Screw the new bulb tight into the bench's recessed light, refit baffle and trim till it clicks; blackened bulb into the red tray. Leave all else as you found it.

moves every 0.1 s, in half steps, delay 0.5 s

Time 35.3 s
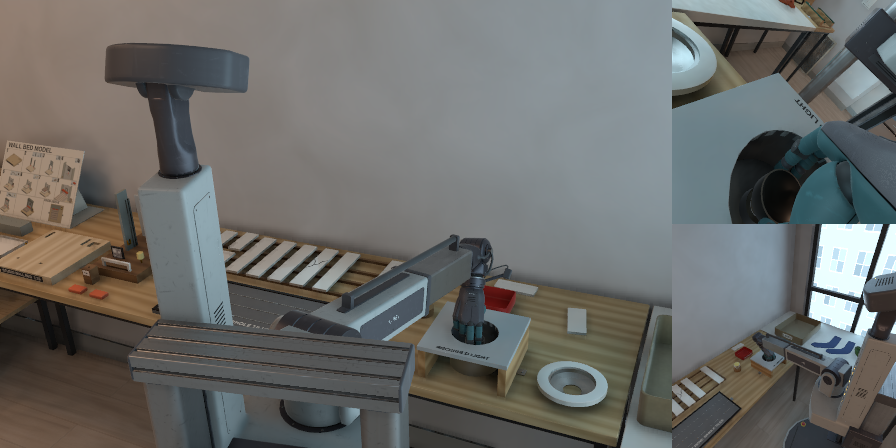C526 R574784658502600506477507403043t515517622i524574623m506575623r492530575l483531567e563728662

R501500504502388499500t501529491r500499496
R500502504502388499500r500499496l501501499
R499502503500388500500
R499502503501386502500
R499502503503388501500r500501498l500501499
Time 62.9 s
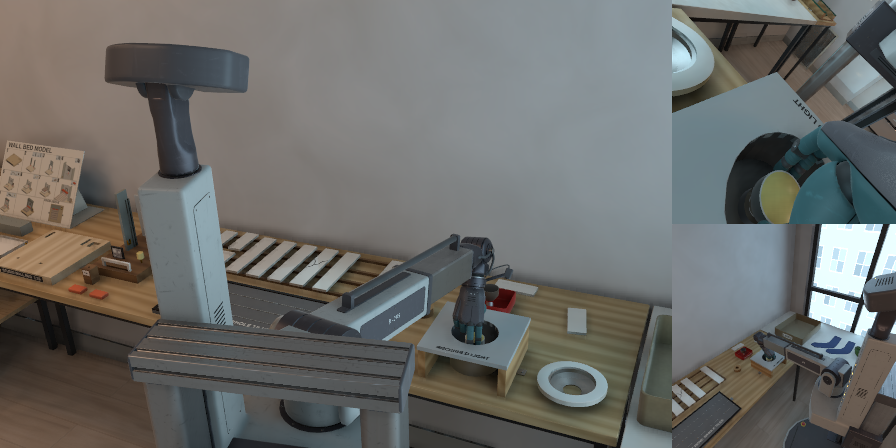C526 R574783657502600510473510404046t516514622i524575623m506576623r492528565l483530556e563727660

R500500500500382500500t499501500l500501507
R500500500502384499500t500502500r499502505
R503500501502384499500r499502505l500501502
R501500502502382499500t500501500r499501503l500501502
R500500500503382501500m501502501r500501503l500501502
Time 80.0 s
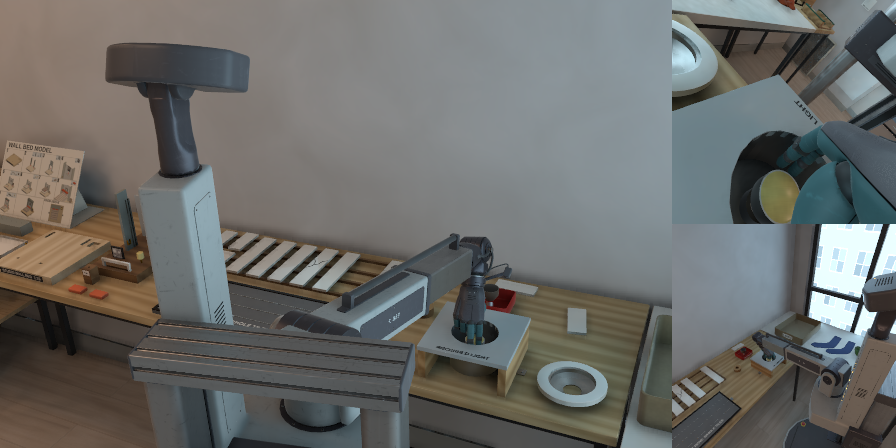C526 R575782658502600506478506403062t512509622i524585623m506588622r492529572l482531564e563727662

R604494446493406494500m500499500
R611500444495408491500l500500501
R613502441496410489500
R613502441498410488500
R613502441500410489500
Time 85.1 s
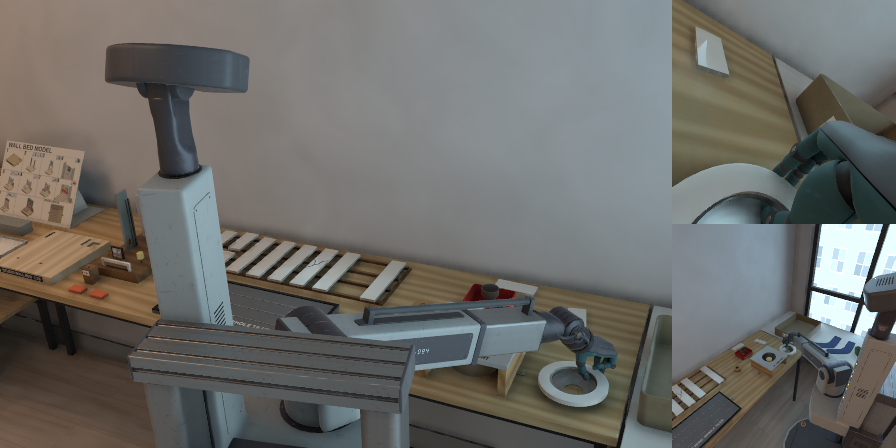C526 R643793632507600504587492549026t515528623i524569623m506569623r491531578l482532571e596740602

Rt500509498
hold
R499504503t501509499m500497499
hold
Rt502509498
Rt502510498
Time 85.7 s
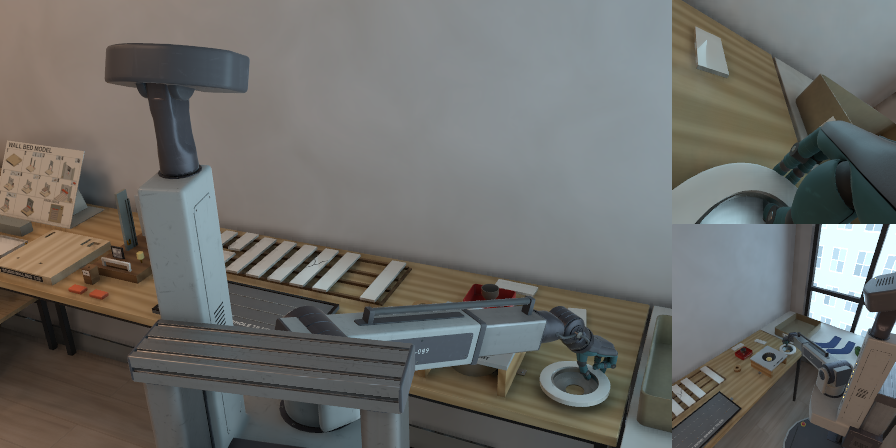C526 R643793632507600504587492549025t514531624i524570623m506571624r491531578l482532571e596740602

hold
Rt501510498m500496499
Rt501510498m500496499
Rt502510496i499492499m500494498r500500499
Rt503520492i499487498m500489497r500499496l501500498
Rt504530485i498482496m499484494l501499496
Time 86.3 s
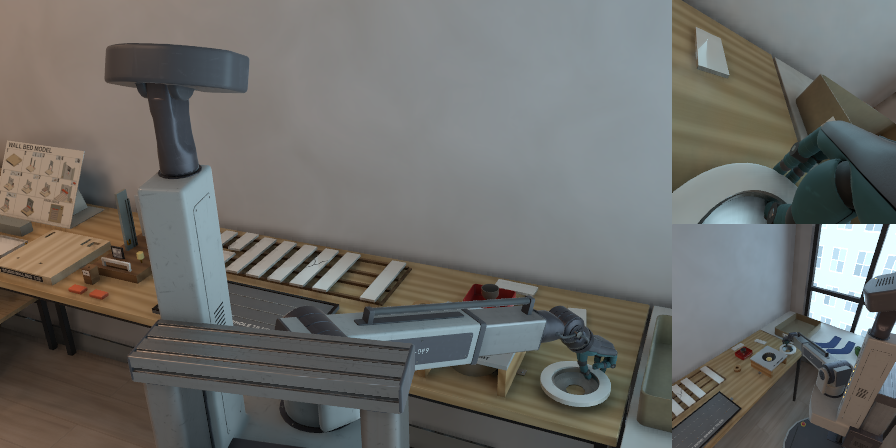C526 R642793632507600504587492549024t514533624i524571624m506572624r491531578l482532571e596739602

Rt505536481i497479495m499481493r500499496l502499496
Rt505534482i497479495r500499496l502499496
Ri497478495m499481493r500499496l502500496
Rr500499496l501499496
Rr500499496l501499496
Rr500499496l500500496
Rr500499496
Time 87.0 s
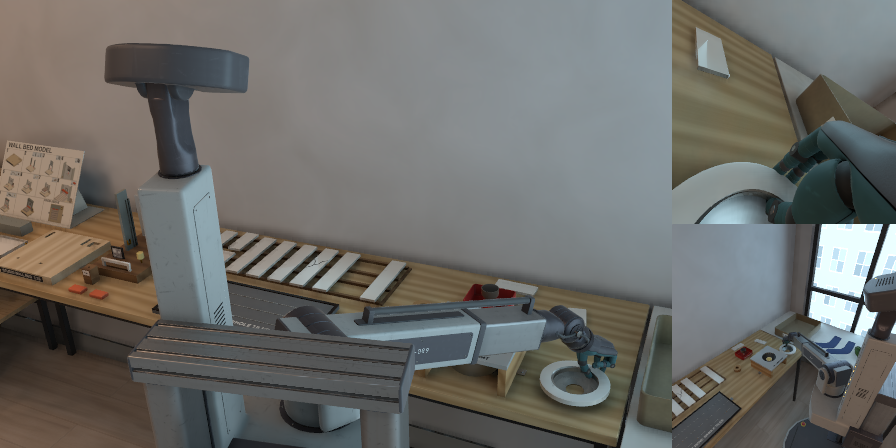C526 R642793633506600504587493549020t514536623i524571623m506572624r492530575l483531567e596739603

R501504502r500499496
R501498502r500500496l500501498
R501486502500500500500
R501462502
R501438502498500501500r500500497
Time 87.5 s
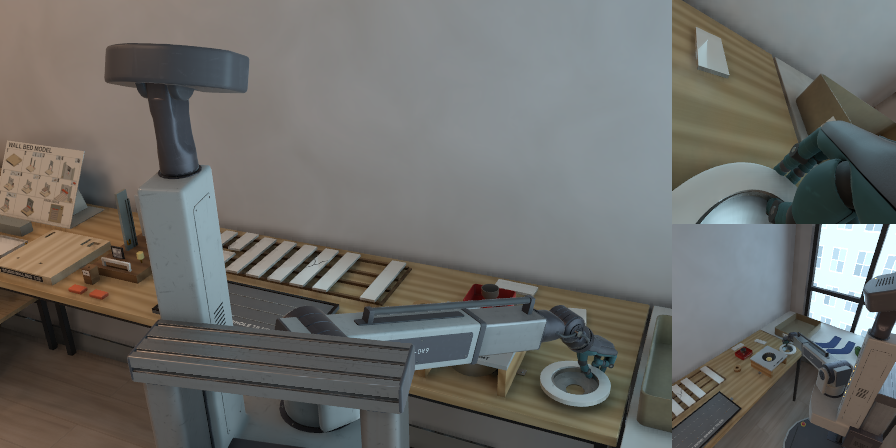C526 R642793632506600504587493549019t514536623i524570624m506571624r492529569l483530559e596739603

R498412501497500503500
R497394503498498505500
R487392511498496505500
R472402523497494503500
R441438541499490503500
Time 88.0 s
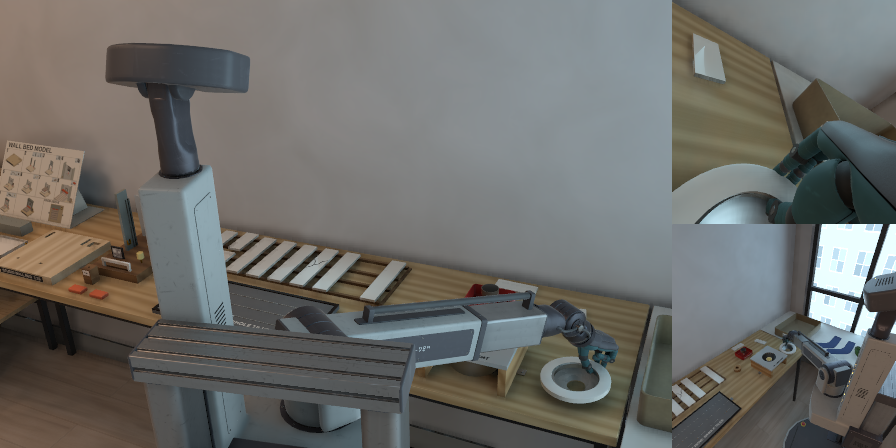C526 R643788633506600504587493549019t514536623i524569624m506570623r492529565l483531557e596736603

R417476557499484503500
R404498563498482501500
R405502565500482500500
R403502566501482502500
R402502564501480502500
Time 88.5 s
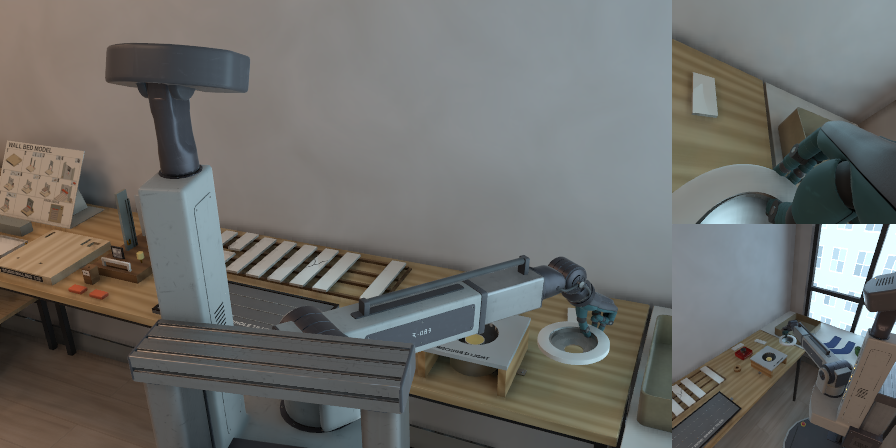C526 R638762636503600502585497552019t514536623i524569624m506570623r492528564l483531556e595714604

R402504564501480502500
R404504563501482502500
R406504563501482502500
R412502561500482500500
R429502550500486500500
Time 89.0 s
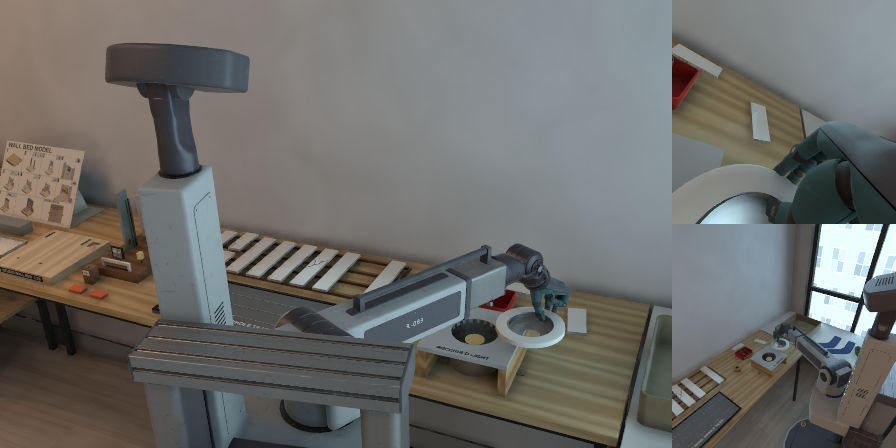C526 R613761652502600502576497565019t514536623i524569624m506570623r492528564l483531556e576711614

R451502533501490502500
R475500518
hold
hold
hold
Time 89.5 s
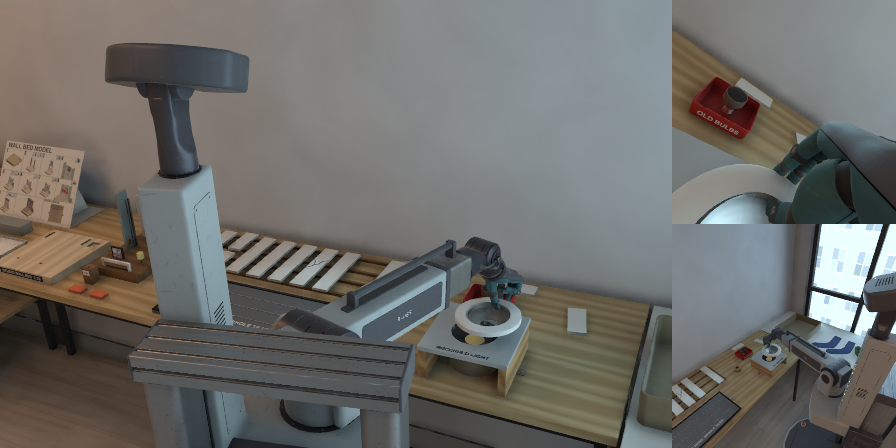C526 R588762668503600502564497577019t514536623i524569624m506570623r492528564l483531556e558712624

hold
R501500502498500501500
R502502499
hold
hold
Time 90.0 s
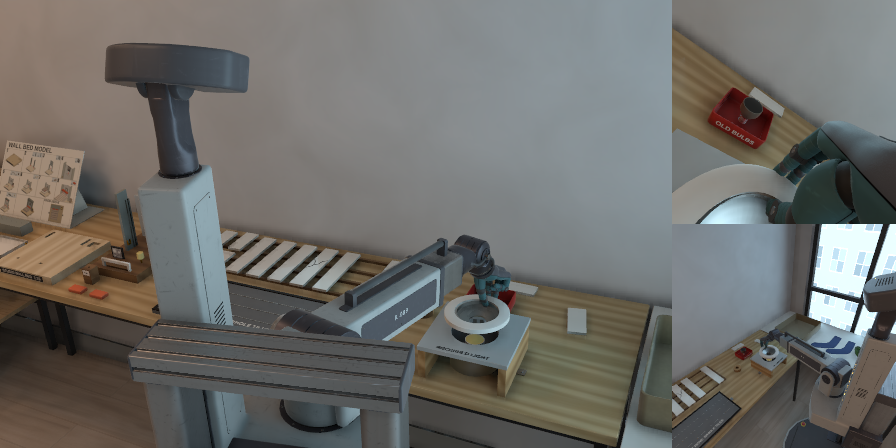C526 R584762671502600503562497579019t514536623i524569624m506570623r492528564l483531556e553712627

hold
R496516500499500503500
R491532499498500505500t505533483
R493538498
R496534501
R498526501
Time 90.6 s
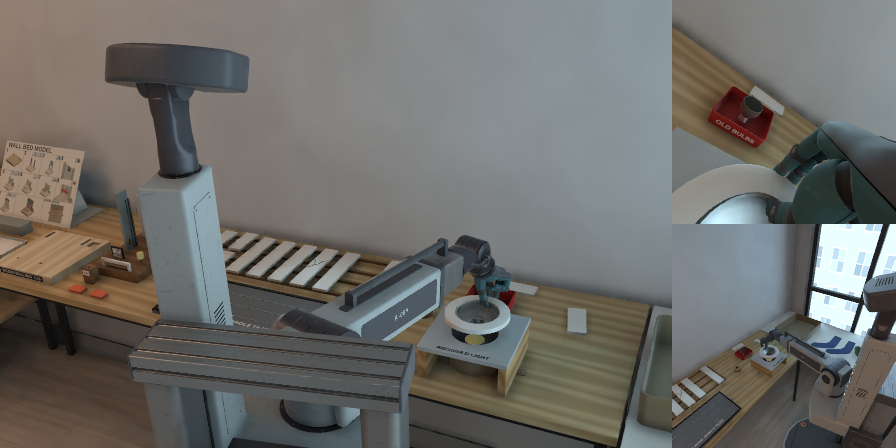C526 R584762671502600502562497579019t514536623i524569624m506570623r492528564l483531556e553712627

R500518500
R500516500
R501516502
R503510503
R504504505
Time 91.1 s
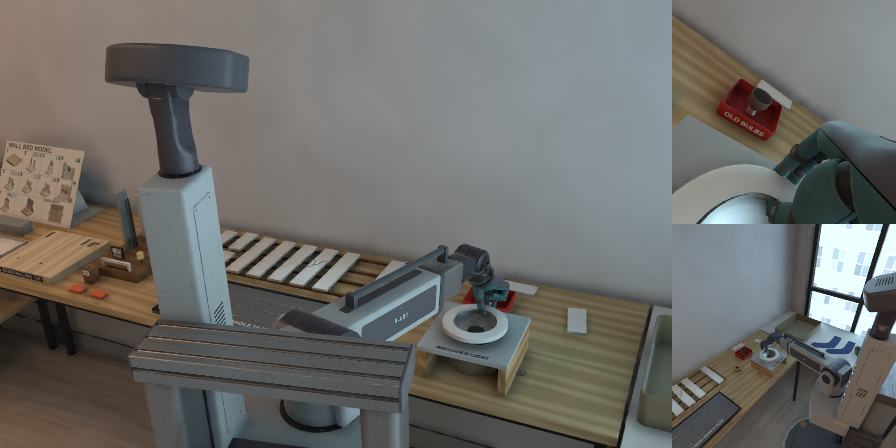C526 R582770671500600501562499579019t514536623i524569624m506570623r492528564l483531556e553717627

hold
hold
Rt503526488i498485496m500488495
Rt501509497i499495499m500496499r500500499
Rt500499500i500501500m500501500r500500501
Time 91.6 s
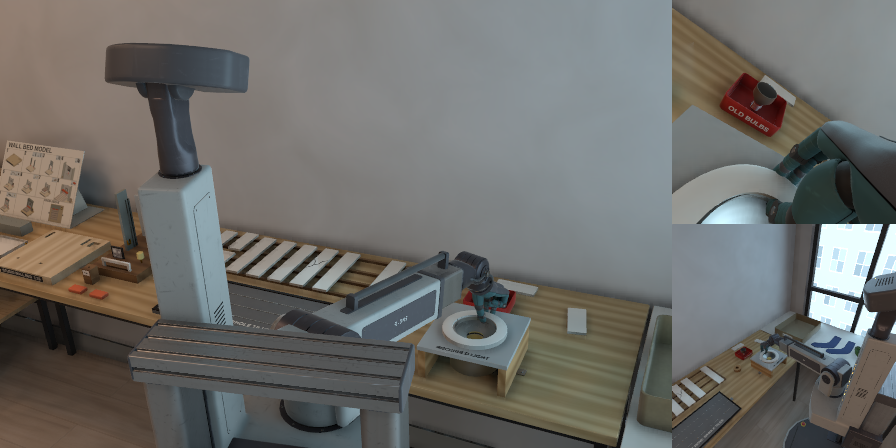C526 R583774671500600502562499579019t514536623i524570624m506571623r492528564l483531556e553721627

R501502502500498500500r499500500
Ri500501500m500501500r500500499
Rt500500499m500501500r500500499
Rt500498499i500503500m500503500
R501500502t501493499i500505500m500507500r500500503l500499504
R501490502t501488499i500506500m500512500l500500504
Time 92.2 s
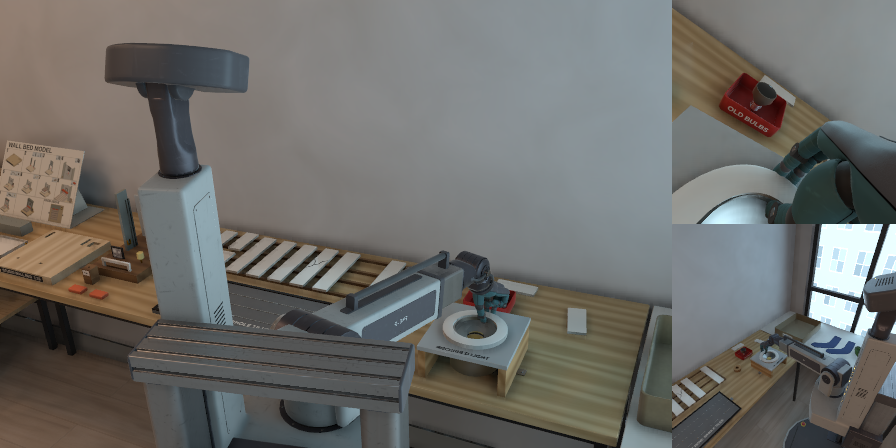C526 R583774671500600501562499579022t513534624i524570623m506571623r492528564l483531556e553721628

R500478500t501487499i500507499m500513499r499502508l499501507
R495464491i500504500m500506500r499501506l500500505
R485454482500502500500t501496500i500501500m501500500l500501508
R469464462498502501500i500498500m500497500r500501503
R458478450m500496500r500501503l500501506
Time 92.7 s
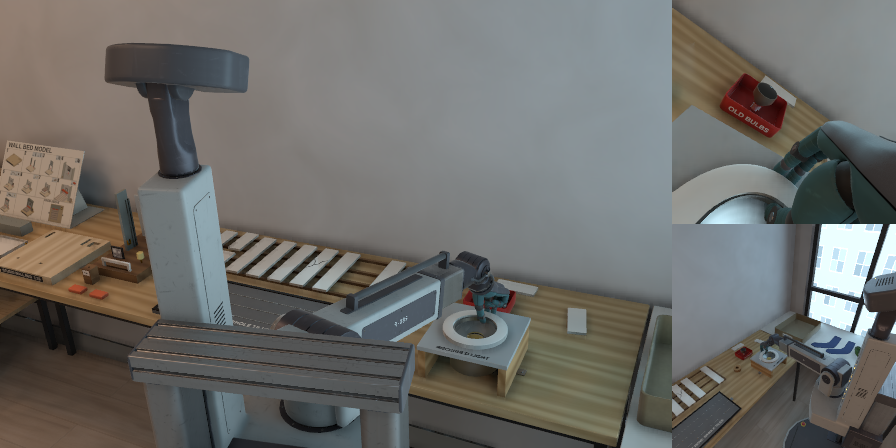C526 R583774671500600501561499579029t513530623i524574624m506574623r492528565l483531557e553721627

R459490453497500499500i500498500r500501503
R470494466m500497500r500501502l500501502
R486498484m500497500
Rm500497500
hold
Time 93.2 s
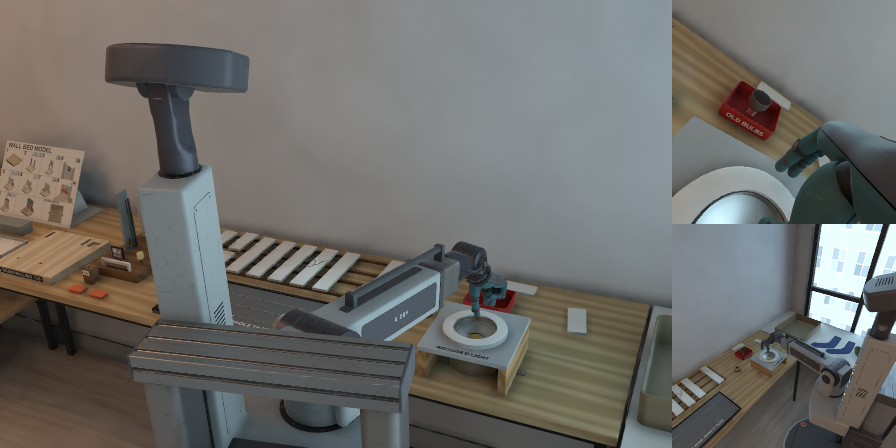C526 R579765667500600501562499579049t515518622i524579623m506583623r491530575l482532567e550714623

hold
Ri500501500
Rt500494501i500509499m500503500r500500501
Rt499476501i500528493m500518498r498508514l500501507
Rt498459494i498543483m499533493r495539535l494520526
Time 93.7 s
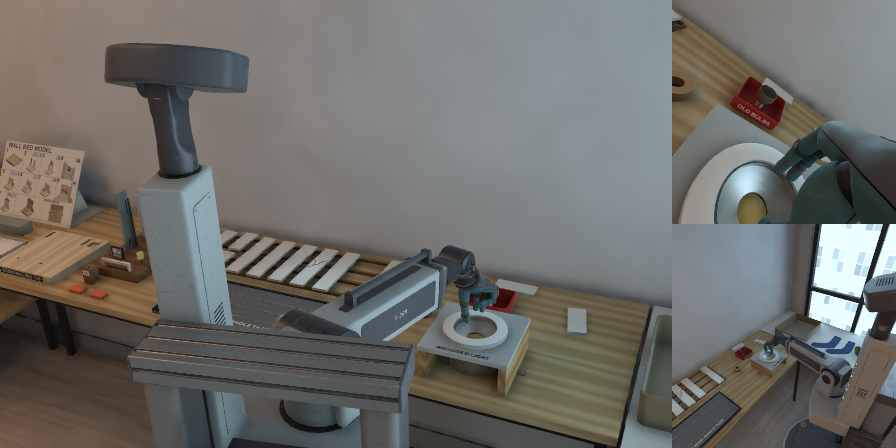C526 R573764659500600500562500579045t515518622i524577623m506578623r492531578l482533570e543712616

Rt500456483i497537481m498543484r495574531l487556530
Rt500469482i498525482m498536482r497588503l488580505
Rt501486487i499512490r501562486l491566484
hold
Rr501509494l501511488
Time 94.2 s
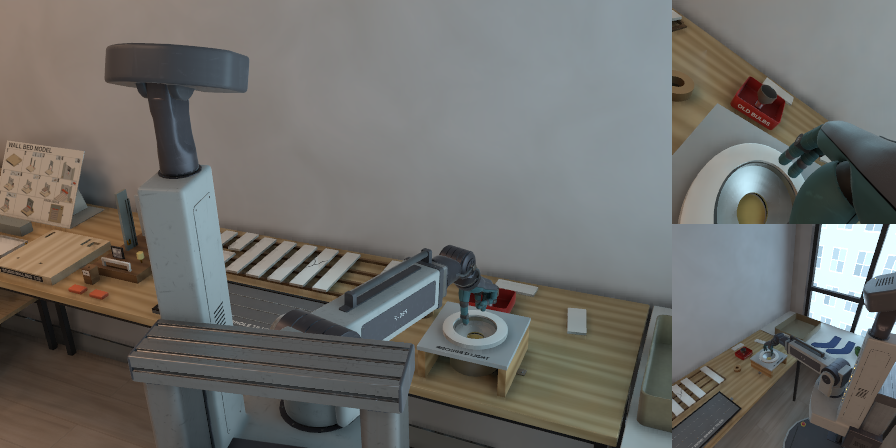C526 R573764659500600500562500579076t514502624i524597620m506589622r490536588l482533575e543712616

R501502502t500501501i500498502m500498502r500499501l504498503
R501512502t500505503i500495505m500494505r500494506l504496504
R500524500t500508506i500492508m500491508r500490508l502496505
R500530500t500509508i500490509m500490509r500489509l501495505
R503530501t500511508i500493505m500490508r500495504
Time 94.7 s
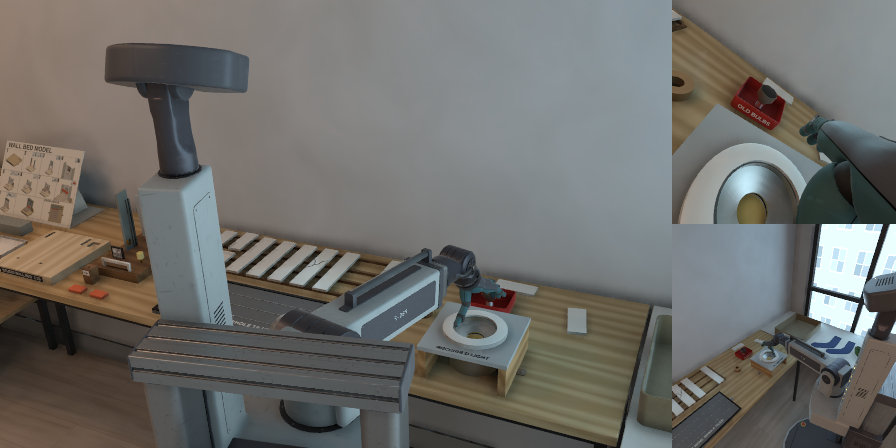C526 R573764659500600500562500579093t515463605i521630599m504632603r488631600l467619583e543712616

R501528502t500507505i500493505m500495504r500496503
R501526502t500503502m500497502r500497503
R501518502
R501514502t500501500r500498501
R500516500t500504502i500497502m500498501
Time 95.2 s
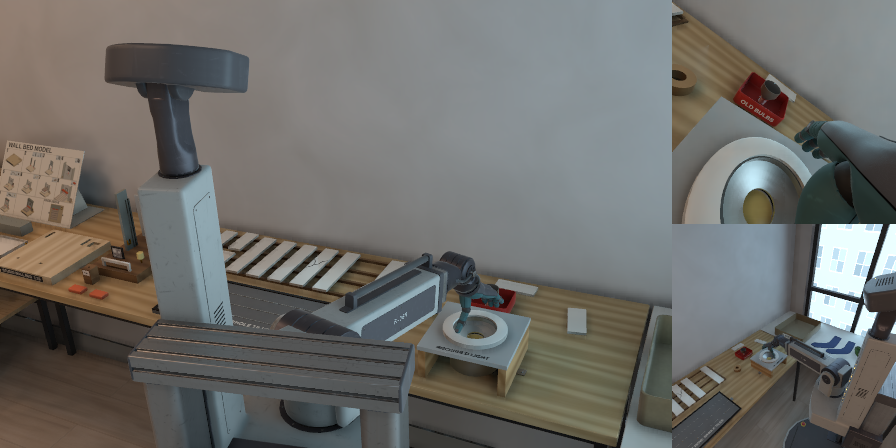C526 R573768659500600500562500579093t515472613i521620609m504621613r488621610l471614589e543715616

R500520500t501515506i500491503m500494502
R501526502t501527508i500487504m500490503
R501528502t501524507i500491502m500491503
Rt501522507i500495501
R503528501t501522508i500495502
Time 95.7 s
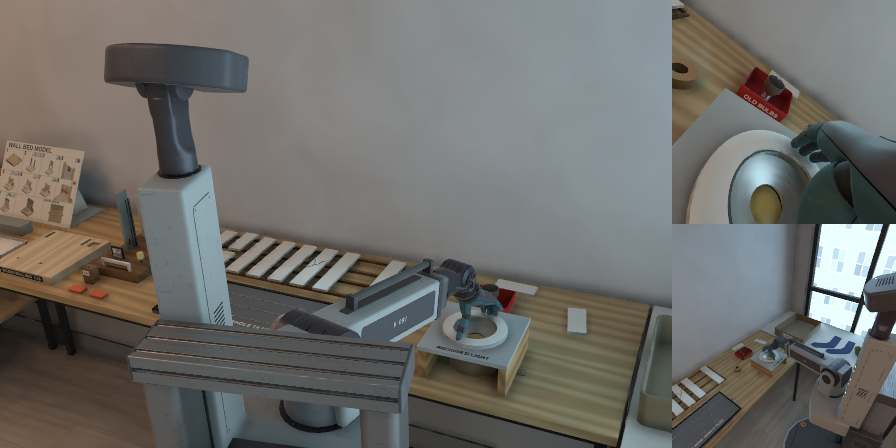C526 R573773659500600500562500579093t515475615i521615612m504618615r488617613l471612590e543719616

Rt502523508
hold
R503526501
R503510501t501516506i500499500m500494502r500502499l500501499
R503488503t501503501i500508496m500500499r500505497l500503497
R509452507504500499500t501496497i500513493m500505497r500506496l499505495
